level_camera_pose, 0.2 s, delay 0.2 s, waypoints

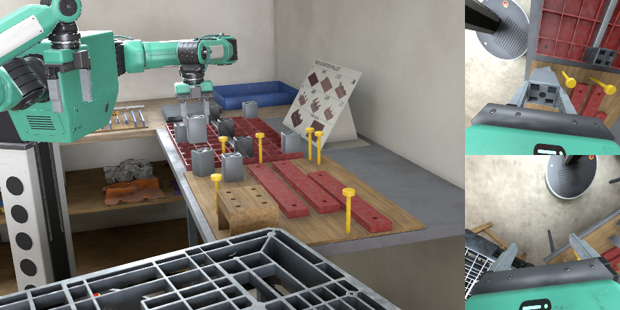R -372 240 1239, 0 100 0, 29 0 96, 110. L -129 400 1666, 0 100 0, 98 0 22, 56. Base. Camera 576, -1 29 96, 100 4 0
R407560560500600500529500596110 L468600666500600500598500522056 B500500500

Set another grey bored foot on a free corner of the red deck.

L464610684499600501597501524046 B500501500
